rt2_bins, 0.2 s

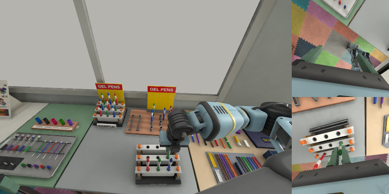R 350 -205 154, 12 -3 -99, -28 -96 -1, 11. L 327 382 236, 1 0 -100, 0 -100 0, 110. Base. Head -16 36. Camera 118 -24 649, 78 -22 -59, -27 -96 0

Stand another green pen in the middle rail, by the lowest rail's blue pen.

0 128 128 128 128 128 128 204 128 128 128 128 128 128 0 128 128 128 128 128
